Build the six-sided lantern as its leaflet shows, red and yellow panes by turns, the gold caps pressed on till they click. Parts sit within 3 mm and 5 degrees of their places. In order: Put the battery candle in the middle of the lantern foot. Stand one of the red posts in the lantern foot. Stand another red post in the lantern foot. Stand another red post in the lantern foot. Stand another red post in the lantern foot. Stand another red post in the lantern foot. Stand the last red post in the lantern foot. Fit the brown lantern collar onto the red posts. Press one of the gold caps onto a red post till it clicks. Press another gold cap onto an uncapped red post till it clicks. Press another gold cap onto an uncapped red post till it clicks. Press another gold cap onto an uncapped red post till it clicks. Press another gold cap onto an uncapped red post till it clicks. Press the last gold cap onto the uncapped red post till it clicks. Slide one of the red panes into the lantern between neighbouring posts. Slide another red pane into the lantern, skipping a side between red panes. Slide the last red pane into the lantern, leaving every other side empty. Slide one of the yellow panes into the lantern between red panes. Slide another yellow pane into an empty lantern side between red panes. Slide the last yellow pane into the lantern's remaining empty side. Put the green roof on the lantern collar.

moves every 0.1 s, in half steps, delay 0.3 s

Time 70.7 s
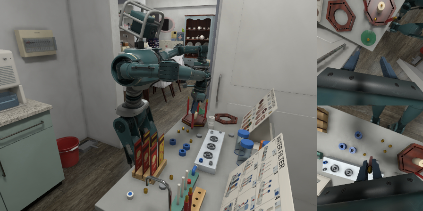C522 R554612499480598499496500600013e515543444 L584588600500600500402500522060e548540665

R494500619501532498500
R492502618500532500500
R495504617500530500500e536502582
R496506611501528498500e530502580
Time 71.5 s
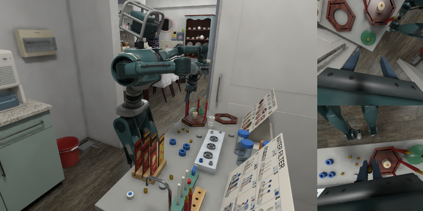C522 R552613547481598507538500593013e533543474 L584588600500600500402500522060e548540665

R499522502
R500514500
R500506500501500498500
hold
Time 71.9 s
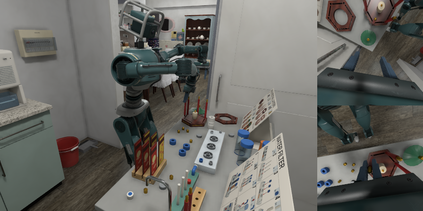C522 R551618554481598509545500590013e535545482 L584588600500600500402500522060e548540665

hold
hold
hold
R500504500
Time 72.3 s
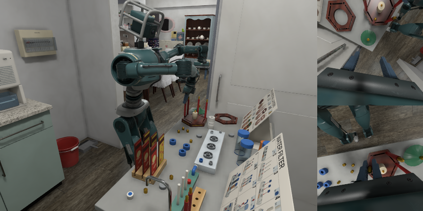C522 R551620554482598509545500589013e535546482 L584588600500600500402500522060e548540665

R500508500499500502500
R500518500
R500522500
R500524500
R500528500
R501530498
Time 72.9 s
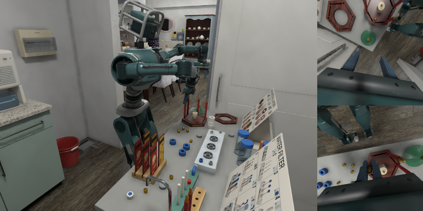C522 R551621554481598509545500590013e535548482 L584588600500600500402500522060e548540665

hold
hold
hold
R499504497
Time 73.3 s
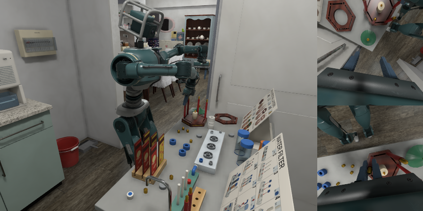C522 R551623554481598509545501589013e535549483 L584588600500600500402500522060e548540665

R501490498
R501482498
R500476500
R499484502
R500492500
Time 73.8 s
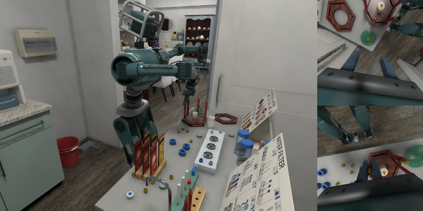C522 R552623554481598509545500589013e535549482 L584588600500600500402500522060e548540665

hold
hold
R500498500
hold
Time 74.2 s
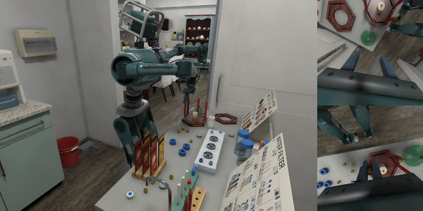C522 R552620554481598509545500590013e535547482 L584588600500600500402500522060e548540665

hold
hold
R500516500502500501500
R499530502
R500534500502500501500
